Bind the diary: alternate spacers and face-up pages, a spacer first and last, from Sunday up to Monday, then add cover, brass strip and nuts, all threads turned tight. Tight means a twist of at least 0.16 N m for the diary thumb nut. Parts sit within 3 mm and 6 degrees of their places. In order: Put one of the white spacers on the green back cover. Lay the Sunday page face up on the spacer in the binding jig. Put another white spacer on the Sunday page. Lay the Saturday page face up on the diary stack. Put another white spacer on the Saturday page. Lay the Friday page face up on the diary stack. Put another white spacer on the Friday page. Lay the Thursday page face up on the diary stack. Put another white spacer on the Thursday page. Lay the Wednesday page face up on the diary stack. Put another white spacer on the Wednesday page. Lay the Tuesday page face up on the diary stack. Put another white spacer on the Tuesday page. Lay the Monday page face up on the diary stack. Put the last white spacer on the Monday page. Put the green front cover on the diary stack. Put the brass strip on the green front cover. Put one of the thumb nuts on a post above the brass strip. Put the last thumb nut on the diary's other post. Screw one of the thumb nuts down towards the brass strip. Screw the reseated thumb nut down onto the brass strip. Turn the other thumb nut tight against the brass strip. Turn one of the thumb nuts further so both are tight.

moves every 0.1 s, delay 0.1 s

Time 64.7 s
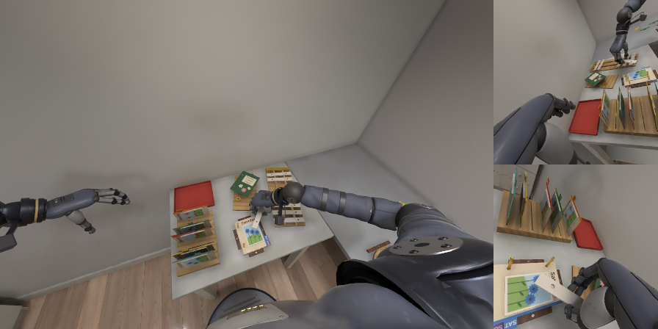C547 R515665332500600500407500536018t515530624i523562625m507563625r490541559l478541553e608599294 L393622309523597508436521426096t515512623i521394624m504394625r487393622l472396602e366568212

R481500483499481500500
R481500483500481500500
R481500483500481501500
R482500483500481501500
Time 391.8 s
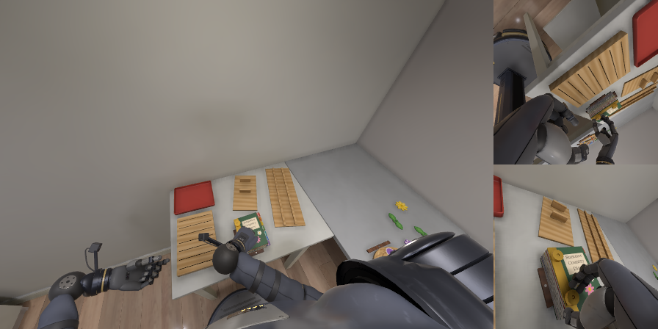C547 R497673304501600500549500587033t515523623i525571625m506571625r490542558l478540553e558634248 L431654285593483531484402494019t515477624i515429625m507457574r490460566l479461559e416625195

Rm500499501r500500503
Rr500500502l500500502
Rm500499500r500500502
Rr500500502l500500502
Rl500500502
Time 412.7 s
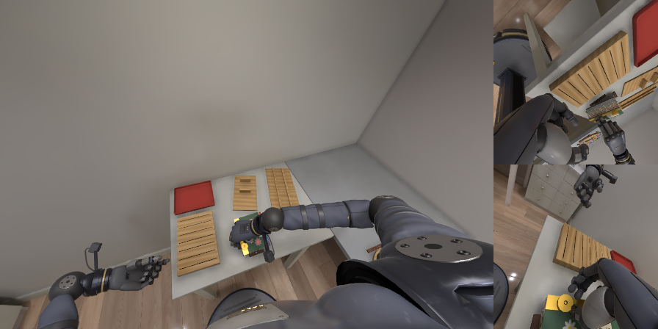C547 R497673304500600500400500501013t508533623i523563624m506558624r490541560l479540554e597603302 L431654285593483531484402494019t515477624i515429625m507457574r490460566l479461559e416625195

Rt508486502i500507501m500513501r500498504
Rt508486502i500503500m500506500r500500502
Rt509485502m500501500r500500502
Rt509485502r500500502
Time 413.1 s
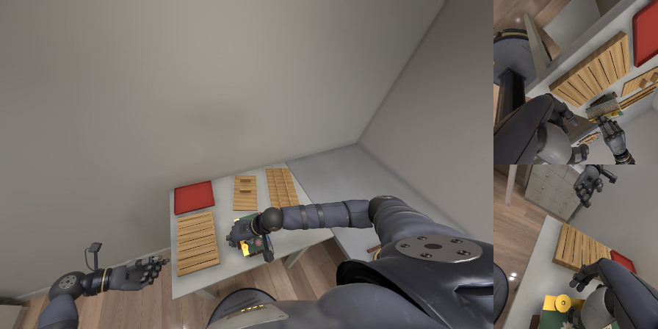C547 R496673304500600500400500502031t511526623i524572625m506573625r490540564l478539560e597603301 L431654285593483531484402494019t515477624i515429625m507457574r490460566l479461559e416625195

Rt509488501r500501502
hold
Rt498504500
Rt495507500
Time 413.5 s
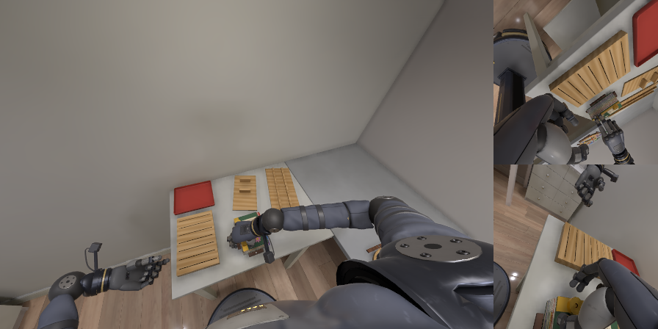C547 R497674303500600500400500502044t520514624i524572625m506572625r490540566l479539560e597603301 L431654285593483531484401494019t515477624i515429625m507457574r490460566l479461559e415625195

hold
Rt498504500
R502500501t499503500
R504500501t499503500
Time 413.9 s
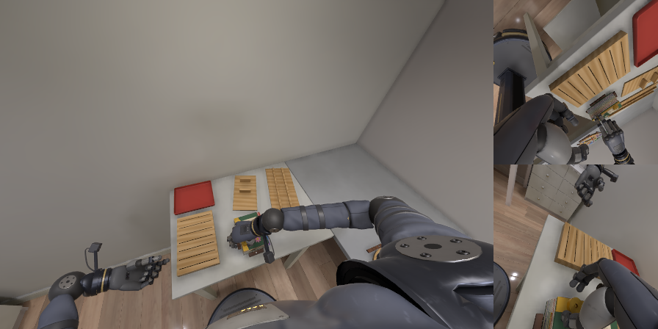C547 R497674303500600500400500502038t516520625i524572625m506572625r490540566l479539560e597603301 L431654285593483531484401494019t515477624i515429625m507457574r490460566l479461559e415625195

R504500501t498502500
R504499501t499501500
R504498501
R503496501t500499500
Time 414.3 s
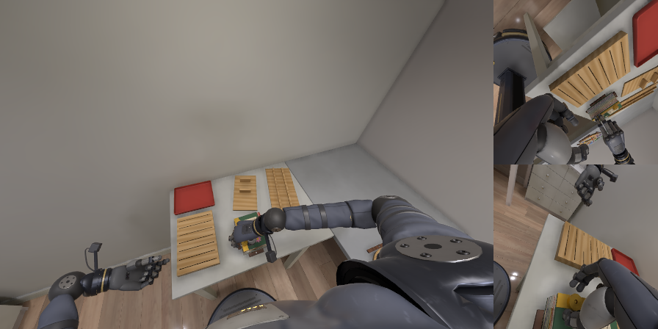C547 R499674304500600500400500502035t514522625i524572625m506572625r490540566l479539560e598602301 L431654285593483531484401494019t515477624i515429625m507457574r490460566l479461559e416625195

R502494501
R501491501
R500487500
R499488500
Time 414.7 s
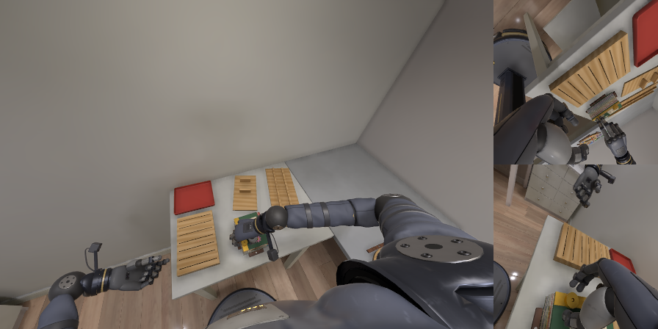C547 R499671304500600500400500502036t514521625i524572625m506572625r490540566l479539560e600601301 L431654285593483531484401494019t515477624i515429625m507457574r490460566l479461559e415625195

Rt501500500
hold
hold
R500500500500493500500
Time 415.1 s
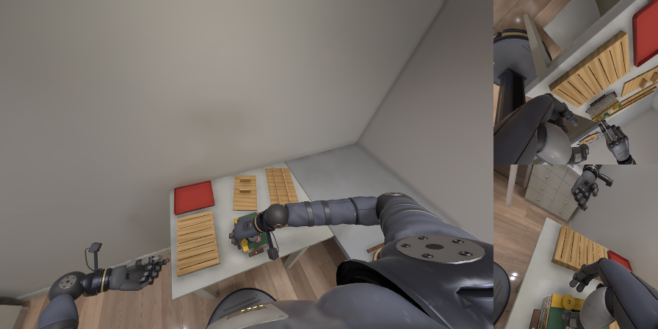C547 R499668304500600500400500502036t515521625i524572625m506572625r490540566l479539560e600600302 L431654285593483531484401494019t515477624i515429625m507457574r490460566l479461559e415625195

R500500500500483500500
R500500501500472500500
R499500501500463500500
R499499501500458500500
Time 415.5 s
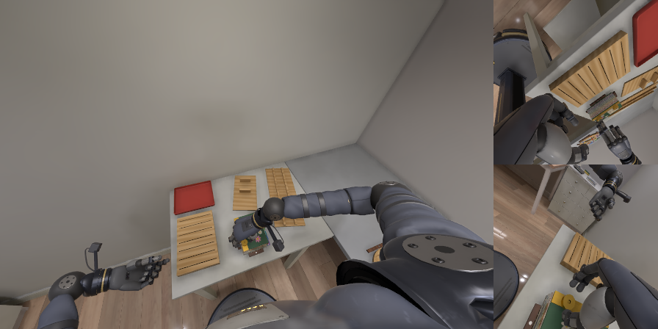C547 R499669304501600500404501472036t515521625i524572625m506572625r490540566l479539560e597596308 L431654285593483531484401494019t515477624i515429625m507457574r490460566l479461559e415625195

R499499501499455500500
R499499500499453500500
R498499500499453500500
R499500501500454500500
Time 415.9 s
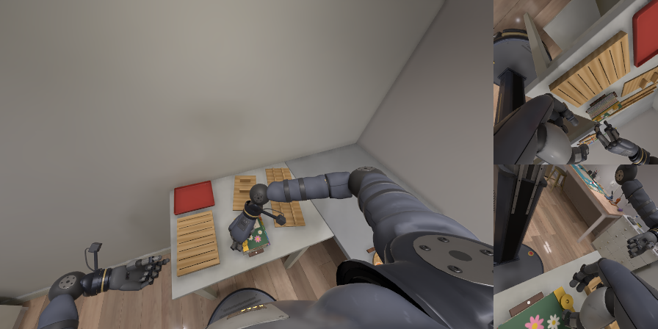C547 R499668305500600500442500419036t515521625i524572625m506572625r490540566l479539560e585592318 L431654285593483531484401494019t515477624i515429625m507457574r490460566l479461559e415625195

R499500501500454500500
R499500501500454500500
R499500501500456499500
R500502500500464499500e465496507
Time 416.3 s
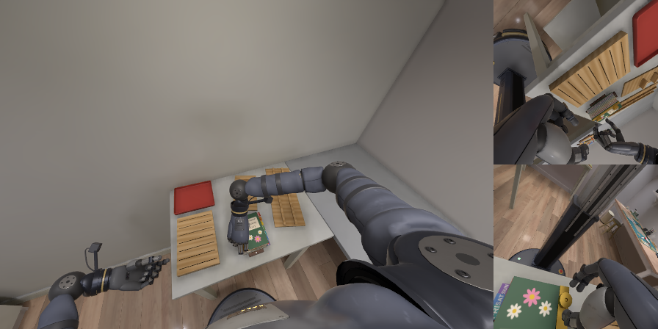C547 R499668305500600500506500400036t515521625i524572625m506572625r490540566l479539560e568593323 L431654285593483531484401494019t515477624i515429625m507457574r490460566l479461559e416625195

R500505500500473500500
R500509501500485500500
R500511500
R501507499
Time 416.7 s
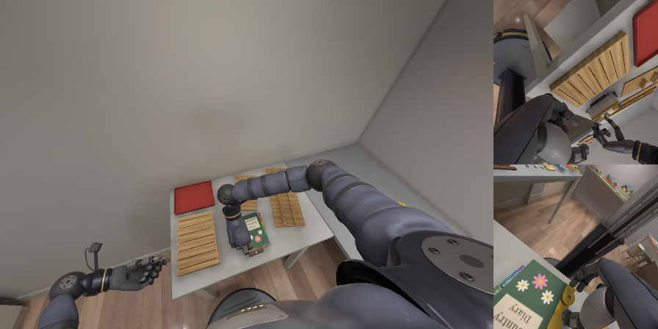C547 R499671305500600500539500408036t515521625i524572625m506572625r490540566l479539560e557592325 L431654285593483531484402494019t515477624i515429625m507457574r490460566l479461559e416625195

hold
R500500500
hold
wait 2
Rt500509500i500492500m500492500
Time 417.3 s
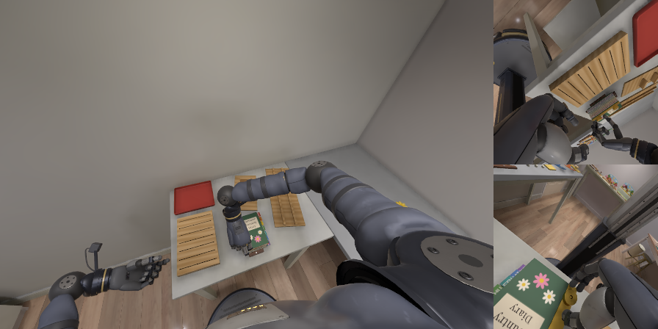C547 R499672305501600500538500408036t515521625i524572625m506572625r490540566l479539560e556593325 L431654285593483531484402494019t515477624i515429625m507457574r490460566l479461559e416625195

Rt500513500i500488500m500488500
Rt500512500i500488500m500488500
Rt500504499i500498499m500499499
Rt501510496i499496498m500499498r500500497l500500498
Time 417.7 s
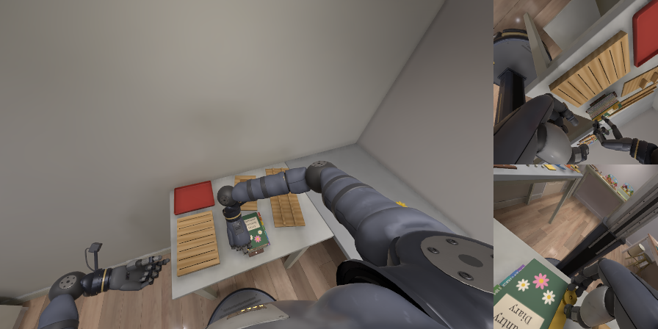C547 R499672305501600500538500408018t515530625i524564626m506562626r490540566l479539560e556593325 L431654285593483531484401494019t515477624i515429625m507457574r490460566l479461559e415625195

Rt501515494i498494497m500497497l501500497
Rt501512496r500500497
Rt502513496i499490497m499493498r500500497l501501497
Rr500500497
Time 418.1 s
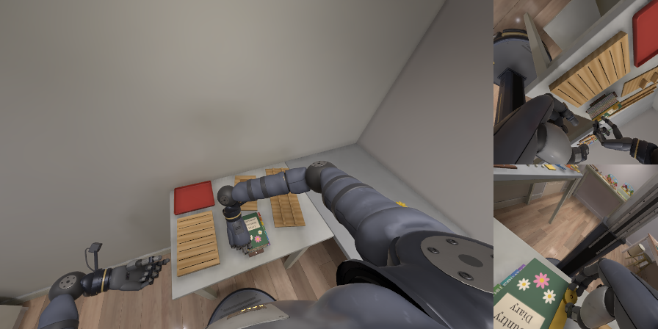C547 R499672305501600500538500408017t515532624i524565625m507563624r490540563l479539557e556593324 L431654285593483531484401494019t515477624i515429625m507457574r490460566l479461559e416625195

R502499500m500494498r500500497l500500498
R503499501i498491498r500500497l500500498
hold
R502500501t502514496r500501498l500501498
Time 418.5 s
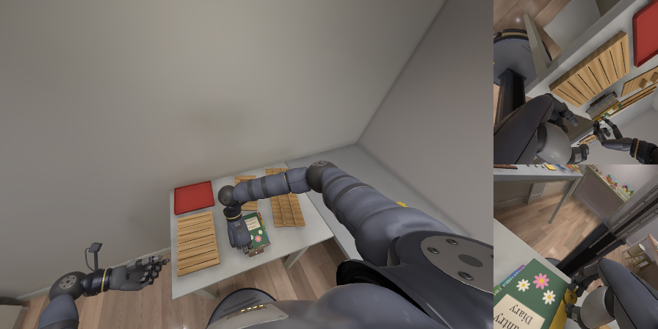C547 R499672305500600500538500408017t515532624i524565625m506562625r490540559l479540554e557593325 L431654285593483531484402494019t515477624i515429625m507457574r490460566l479461559e416625195

R501501501t503516495i498489497m499493497r500501498l500501498
R500502500t503519494m499492497
R500502500t504520493i499488496r499501499l500501499
R500502500l500501499
R500503500r499501499
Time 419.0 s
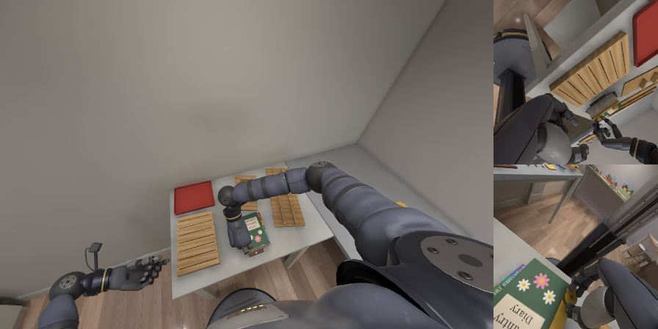C547 R499673305500600500538500408016t514532624i524564626m506562625r490541557l478541552e557594325 L431654285593483531484402494019t515477624i515429625m507457574r490460566l479461559e416625195

hold
R501501501
hold
hold
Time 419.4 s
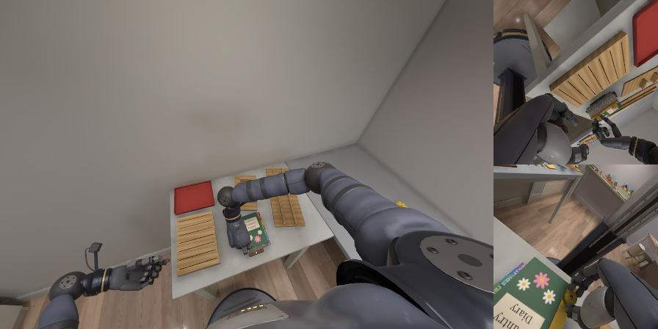C547 R498674305500600500538500408016t514532624i524564625m506562625r490542556l478542551e556594324 L431654285593483531484402494019t515477624i515429625m507457574r490460566l479461559e416625195

Rt503514495i498491497m500494497r500501500
Rt501505499i499497499m500498499
Rt500499500i500501500m500501500r500499500
Rt500498500i500502500m500502500r500499500
Rt500497500i500503500m500503500
Rt500496500i500504500m500504500
Rt501494500i500504500m500506500r500500503l500498503
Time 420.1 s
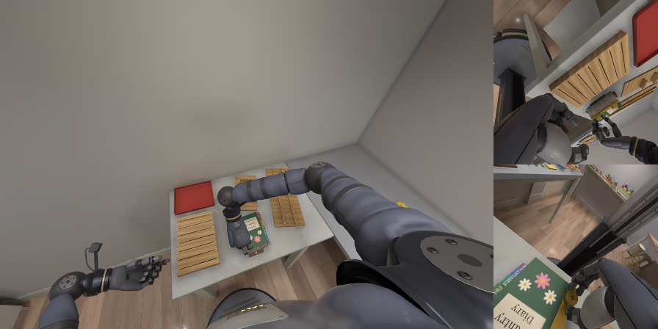C547 R499674305501600500538500408023t514529624i524567626m506566625r490542556l478542551e556594324 L431654285593483531484401494019t515477624i515429625m507457574r490460566l479461559e416625195

Rr500499503l500499503
Rm501503500r500499507l501498505
Rl501499503
Rr500500504
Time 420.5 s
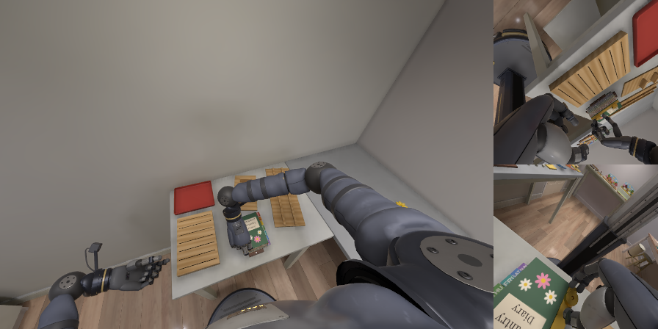C547 R499674305501600500538500408032t514524624i524571626m506571625r490540562l478540555e556594324 L431654285593483531484401494019t515477624i515429625m507457574r490460566l479461559e416625195

Rr500500502l500500502
Rr500500502
Rr500500502l500500502
hold
R500501500
R501503499l501500501
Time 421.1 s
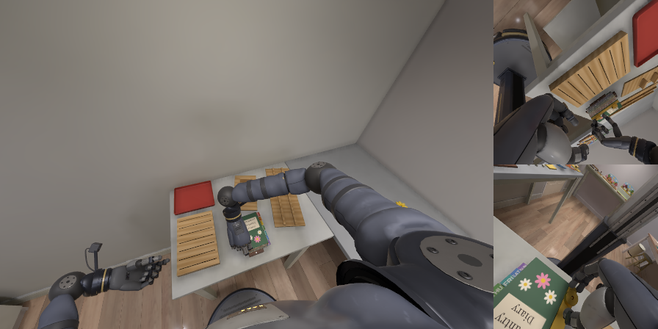C547 R499674305500600500538500408032t514523624i524571626m507571625r490540566l478540559e556594324 L431654285593483531484401494019t515477624i515429625m507457574r490460566l479461559e416625195

R502505498
hold
Rt501503500i500495500m500496500
R500500500501500501500m500495500
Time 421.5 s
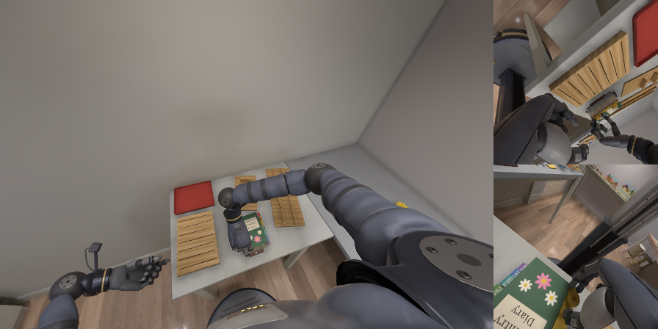C547 R499675305501600500538500408032t514524624i524570625m507571625r490540566l479540559e556595324 L431654285593483531484401494019t515477624i515429625m507457574r490460566l479461559e416625195

Rt500503501i500494500m500495500
R500501501500500500500t500503501i500494500m500495500
Rt500504500i500494500m500495500
Rt500506500i500494500m500495500
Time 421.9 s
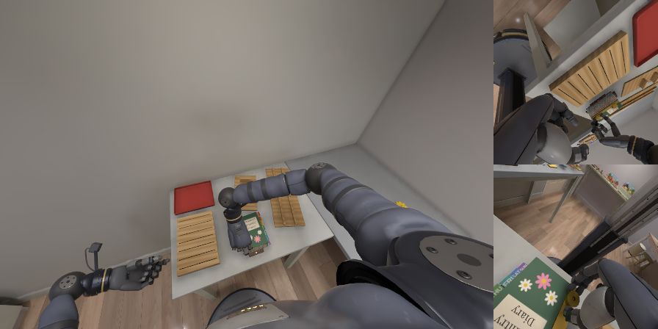C547 R499675305500600500538500408022t515527625i524564626m507564625r490540566l479540559e556595324 L431654285593483531484401494019t515477624i515429625m507457574r490460566l479461559e415625195

Rt500502500i499497500m500499500
Rt501514496i498493497m499495497r500500499l500500499
Rt503526491i497487495m499489495r500500497l500500497
Rt504534485i497483493m499484493
R500501500500502500500r500500497l501500498
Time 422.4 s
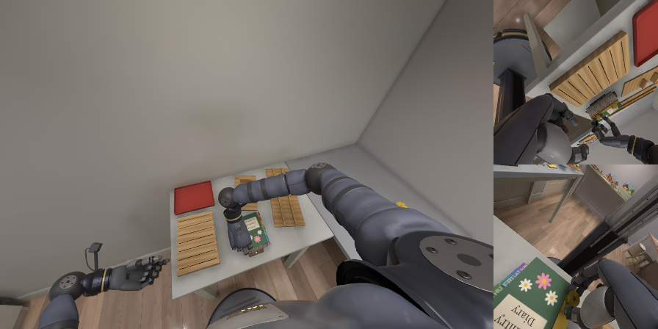C547 R499675305500600500538500408018t515529625i524562626m506563625r490540565l479540558e556595324 L431654285593483531484401494019t515477624i515429625m507457574r490460566l479461559e415625195

R500501500500514500500t504533486i497481493m499484493r500500497l501501498
R501501500500526500500l501501498
R501501500500532501500r500500497l500500498
R501501501501533501500i497484494l500500498e531500495
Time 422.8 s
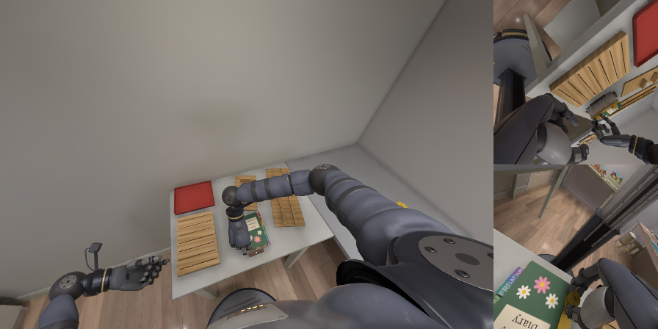C547 R499675305501600500520500402016t513530624i523560625m505563625r490540561l479540555e561595323 L431654285593483531484402494019t515477624i515429625m507457574r490460566l479461559e416625195

R501500501500534500500t508533486i498485494m501482492r500501497l500500498
R500500502500532500500
R499500502500520500500t512532486i498488495m499480490r500501498l500501498
hold
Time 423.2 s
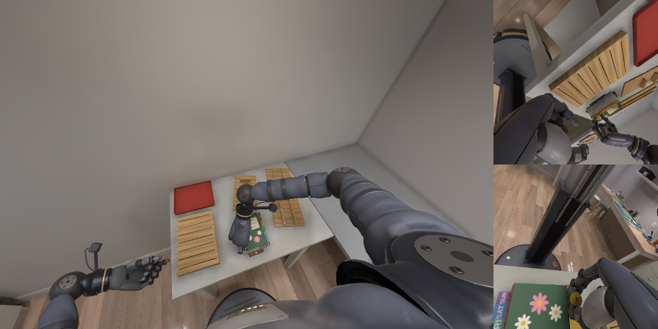C547 R500675305500600500473500404014t508532623i524556624m508565626r490541558l479540553e573596320 L431654285593483531484401494019t515477624i515429625m507457574r490460566l479461559e415625195

R499500502501502501500
Rt516531487m498478490r499501499
hold
R499500502500501500500t513524491i498492497m499483493r500501499
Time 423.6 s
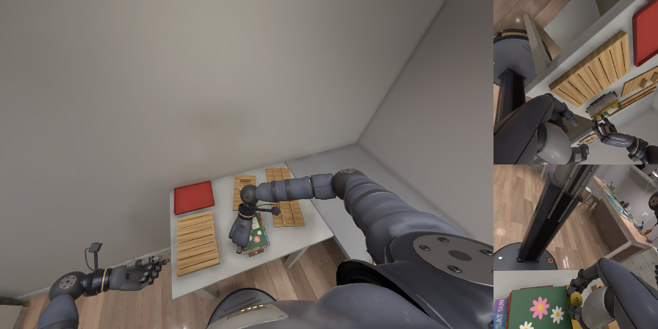C547 R500675305500600500468500405014t508532623i524556624m507565626r490542557l478541551e575596320 L431654285593483531484401494019t515477624i515429625m507457574r490460566l479461559e415625195

Rt504509498i499497499m500494498r501500500
Rt499499500i500501500m500501500
Rt499498500i500502500m499502500r500499501
Rt500497500i500503500m499503500
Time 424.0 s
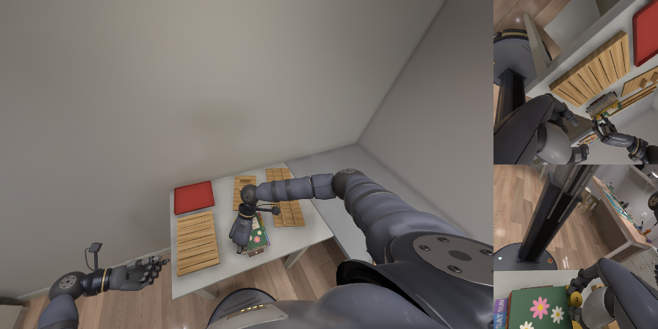C547 R500675305500600500467500406017t507530623i524558625m507567626r491542557l478541551e575596320 L431654285593483531484401494019t515477624i515429625m507457574r490460566l479461559e415625195

R498500502t501496500i500504500m500503500
Rt504491500i500513500m500509499r500499502l500499504
Rt506493500i500515500r500499506l500499503
Rt505495501i499512500m499504500l500498506
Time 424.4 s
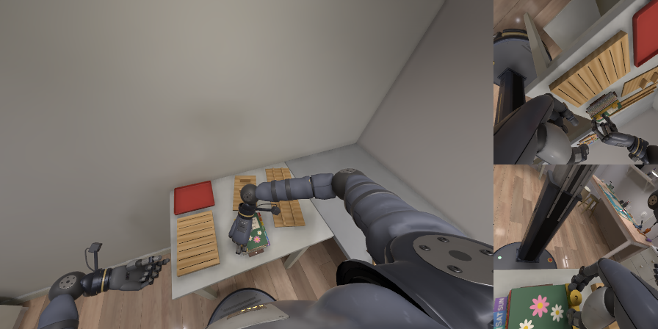C547 R500675305500600500467500406032t510524624i524568625m507574625r490540559l478541553e575596320 L431654285593483531484401494019t515477624i515429625m507457574r490460566l479461559e415625195

Rt504499500i500503500m499497500
Rt502500500i500498500r500500502l501499504
Rt501500500m500497500r500500502
Rr500500502
